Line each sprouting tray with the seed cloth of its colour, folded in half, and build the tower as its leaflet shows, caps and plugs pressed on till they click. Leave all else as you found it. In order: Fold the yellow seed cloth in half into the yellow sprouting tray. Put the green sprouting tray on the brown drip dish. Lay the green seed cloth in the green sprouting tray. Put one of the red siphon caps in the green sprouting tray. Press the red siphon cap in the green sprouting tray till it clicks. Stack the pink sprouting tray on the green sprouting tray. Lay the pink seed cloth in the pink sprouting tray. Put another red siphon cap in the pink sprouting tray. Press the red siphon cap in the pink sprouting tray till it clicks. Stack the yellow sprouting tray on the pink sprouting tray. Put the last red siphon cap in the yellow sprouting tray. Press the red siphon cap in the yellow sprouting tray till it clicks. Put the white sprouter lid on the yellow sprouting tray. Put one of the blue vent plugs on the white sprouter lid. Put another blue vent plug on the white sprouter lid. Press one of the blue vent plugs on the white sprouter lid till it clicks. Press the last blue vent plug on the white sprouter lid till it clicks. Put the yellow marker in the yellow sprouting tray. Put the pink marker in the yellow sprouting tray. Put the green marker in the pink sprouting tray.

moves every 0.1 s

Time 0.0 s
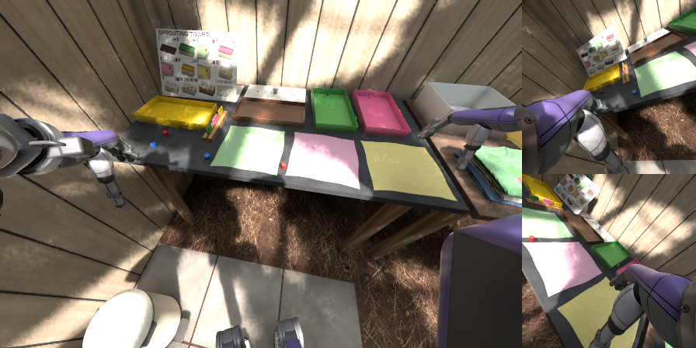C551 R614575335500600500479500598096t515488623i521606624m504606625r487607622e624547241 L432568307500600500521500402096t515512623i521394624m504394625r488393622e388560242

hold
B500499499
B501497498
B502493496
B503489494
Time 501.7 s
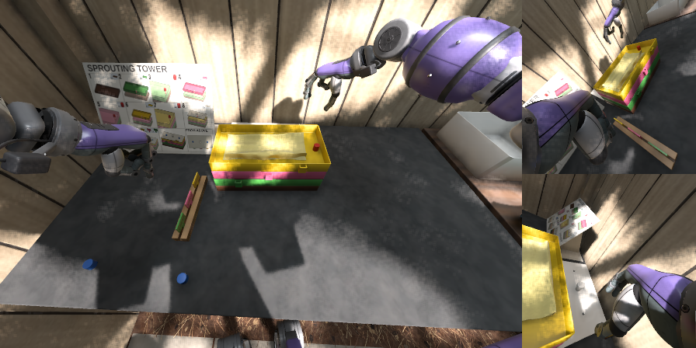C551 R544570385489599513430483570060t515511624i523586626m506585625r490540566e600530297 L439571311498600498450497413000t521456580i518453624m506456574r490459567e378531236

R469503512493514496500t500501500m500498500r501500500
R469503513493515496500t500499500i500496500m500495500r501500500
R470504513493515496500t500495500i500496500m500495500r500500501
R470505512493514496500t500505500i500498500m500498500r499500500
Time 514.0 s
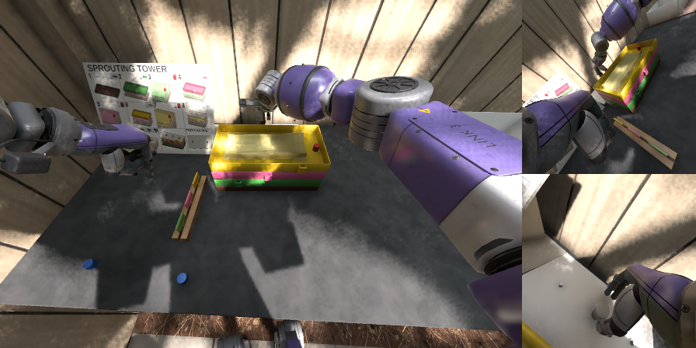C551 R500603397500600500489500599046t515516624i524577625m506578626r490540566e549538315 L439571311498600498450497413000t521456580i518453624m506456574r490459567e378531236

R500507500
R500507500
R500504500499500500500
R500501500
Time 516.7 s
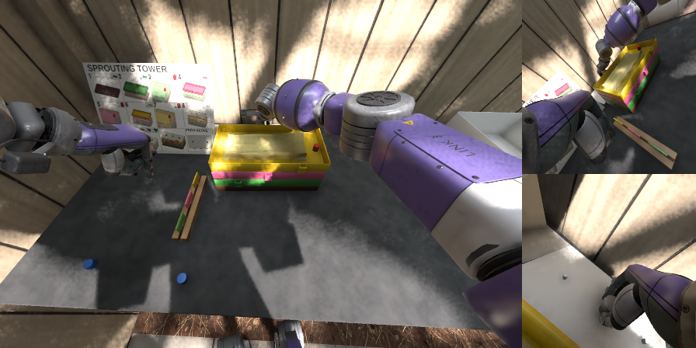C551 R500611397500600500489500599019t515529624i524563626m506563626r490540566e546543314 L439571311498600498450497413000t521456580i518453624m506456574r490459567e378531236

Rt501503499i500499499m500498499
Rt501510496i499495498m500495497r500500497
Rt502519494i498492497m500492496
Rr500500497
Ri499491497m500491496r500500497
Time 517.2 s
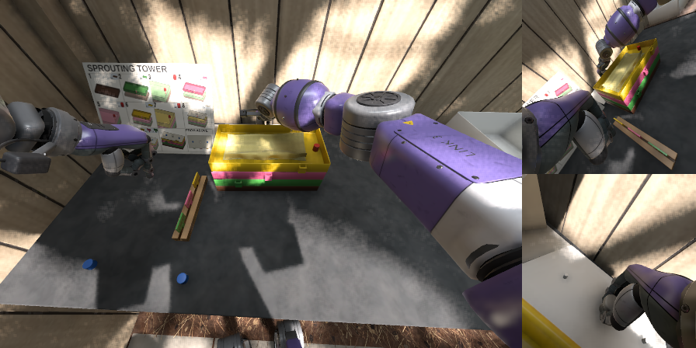C551 R500611397500600501489500599015t515531623i523561625m506561625r490540563e546543314 L439571311498600498450497413000t521456580i518453624m506456574r490459567e378531236

hold
Rt501517495r500500497
Rr500501497
hold
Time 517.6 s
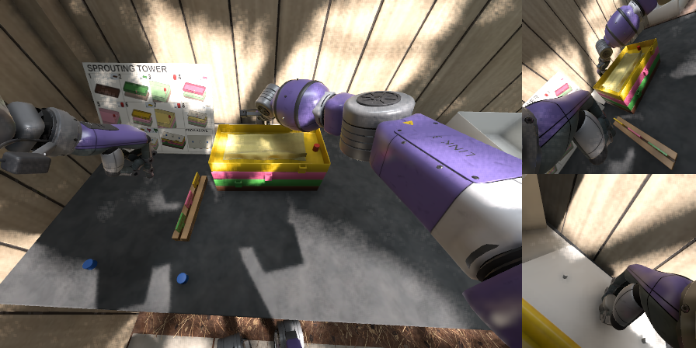C551 R500611397500600501489499599014t515531624i524561625m507561625r490541560e546543314 L439571311498600498450497413000t521456580i518453624m506456574r490459567e378531236

Rr500501497
hold
hold
R501498501r500501499
R502496502
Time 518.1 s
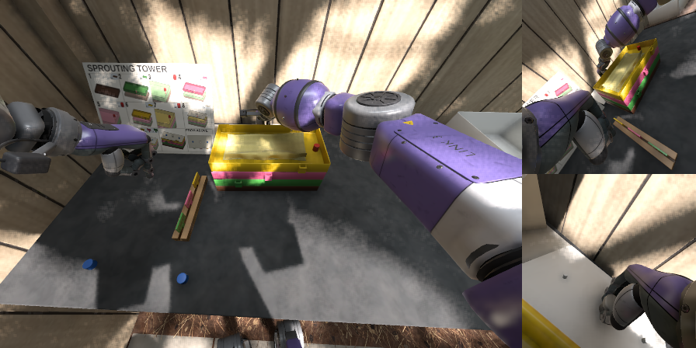C551 R500611397500600501489499599014t515531624i524561625m507561625r490542557e546543314 L439571311498600498450497413000t521456580i518453624m506456574r490459567e378531236

R503495503
R504493503
R505491502
R505490501
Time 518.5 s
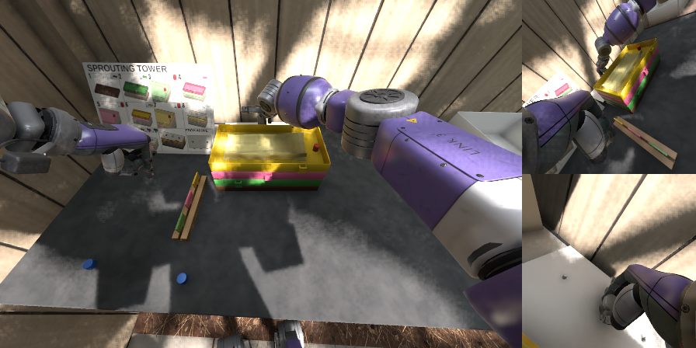C551 R502609399500600500489500599014t515531624i524561625m507561625r490542556e547542315 L439571311498600498450497413000t521456580i518453624m506456574r490459567e378531236

R503493500
hold
hold
R500500500
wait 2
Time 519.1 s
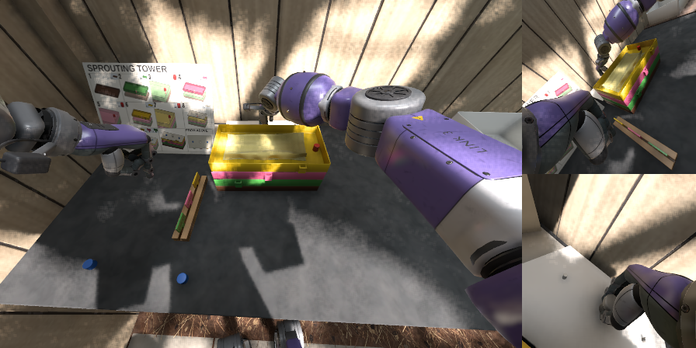C551 R503607399500600500489500599014t515531624i524561625m507561625r490542556e548541315 L439571311498600498450497413000t521456580i518453624m506456574r490459567e378531236

hold
R501494500501500501500
R502488499502501501500e510490502
R503485499e509488502
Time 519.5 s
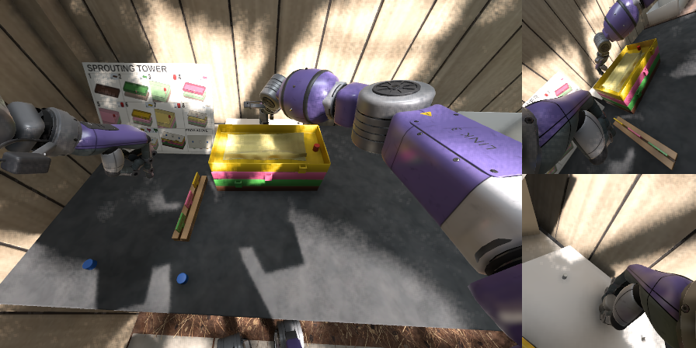C551 R503605399499600502490498599014t515531624i524561625m507561625r490542556e551539315 L439571311498600498450497413000t521456580i518453624m506456574r490459567e378531236

R503485500501501500500e507490501
R502483500
R502479500
R502477500
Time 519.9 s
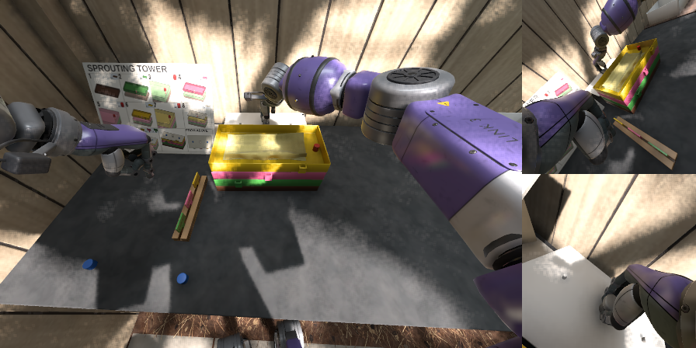C551 R504597399499600503491497600014t515531624i524561625m507561625r490542556e554535315 L439571311498600498450497413000t521456580i518453624m506456574r490459567e378531236

R502476500
R501478500
R502478500
R502478500
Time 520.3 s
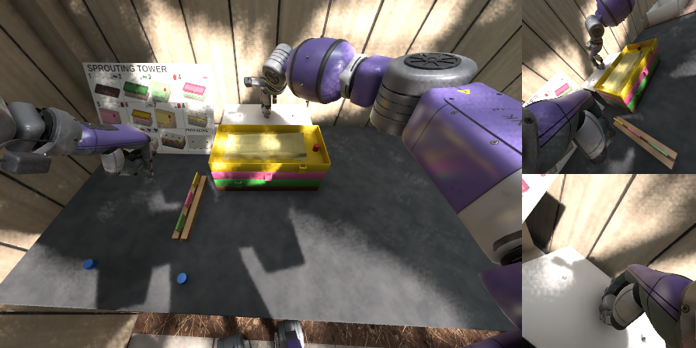C551 R505587399499600503491497600014t515531624i524561625m507561625r490542556e556530316 L439571311498600498450497413000t521456580i518453624m506456574r490459567e378531236

R502477500
R501476499e503485500
R502479499
R502482499
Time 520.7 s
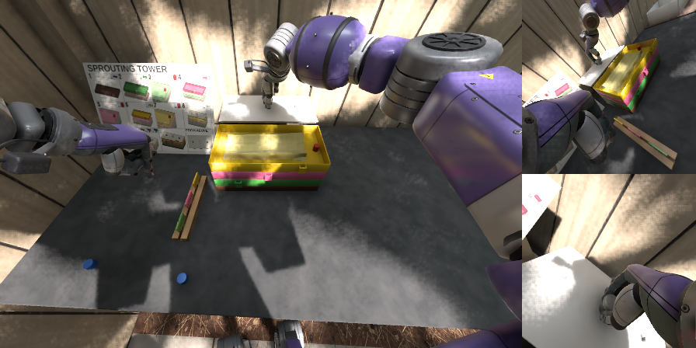C551 R506578399499600503491497600014t515531624i524561625m507561625r490542556e558525316 L439571311498600498450497413000t521456580i518453624m506456574r490459567e378531236

R501486497
R500488496
R500489496
R500491493
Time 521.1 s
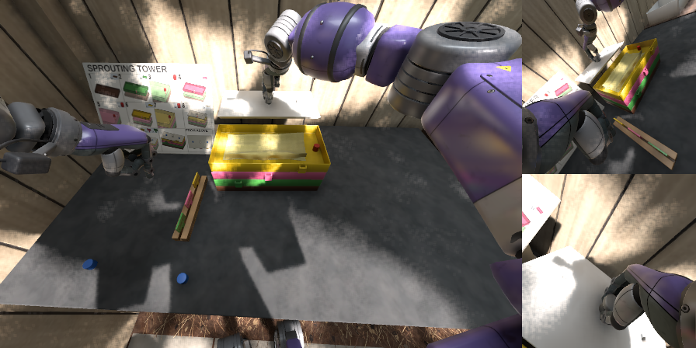C551 R506573397499600503491497600014t515531624i524561625m507561625r490542556e559523315 L439571311498600498450497413000t521456580i518453624m506456574r490459567e378531236

R500494489
R501495488
R500495487
R500496482
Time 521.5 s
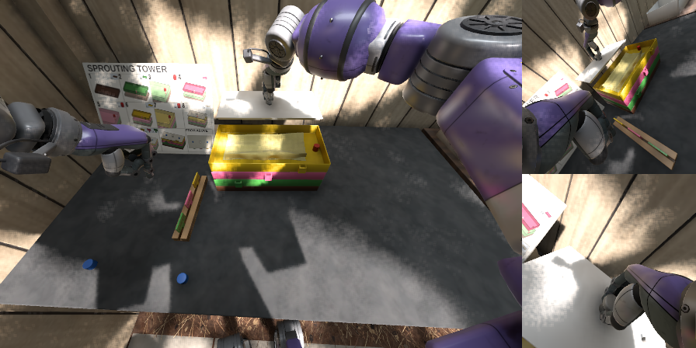C551 R506571391499600503491497600014t515531624i524561625m507561625r490542556e564521314 L439571311498600498450497413000t521456580i518453624m506456574r490459567e378531236

R500498477e516494496
R500500474e517494495
R500500474e516497495
R500499474500500500500t502517494m499491496r500501499e515497495
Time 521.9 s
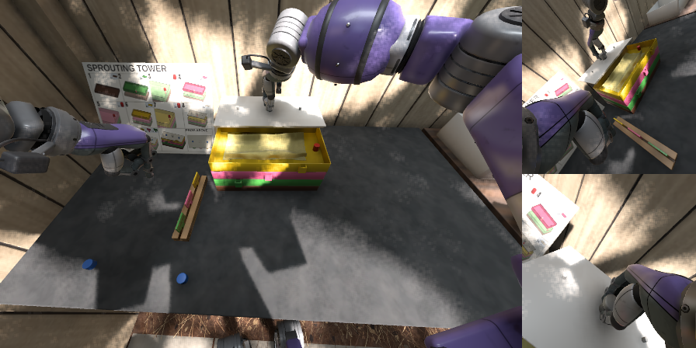C551 R506571380499600503491497600014t515531624i524561625m507561625r490542556e571519312 L439571311498600498450497413000t521456580i518453624m506456574r490459567e378531236

R500499475e513495495
R500500474
R499500474
R500499474
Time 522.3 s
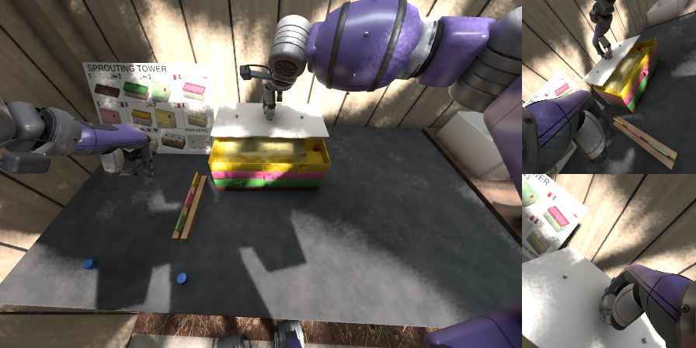C551 R506571369499600503491497600014t515532623i524561625m506561625r490543555e577518310 L439571311498600498450497413000t521456580i518453624m506456574r490459567e378531236

R500499474
R500500474
R500500476
R499501480
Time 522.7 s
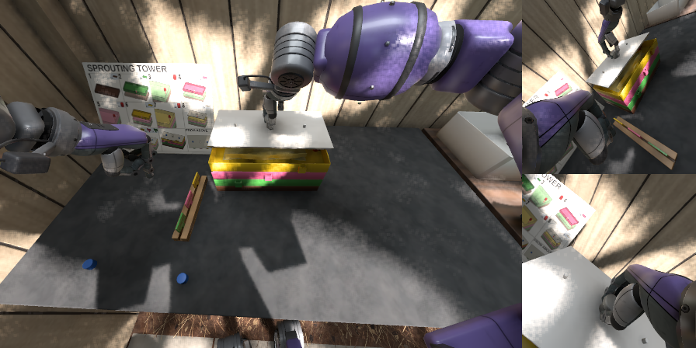C551 R506572359499600503491497600014t515532623i524561625m506561625r490543555e581518309 L439571311498600498450497413000t521456580i518453624m506456574r490459567e378531236

R499502486e501497499
R500503489
R500502489
R500501493
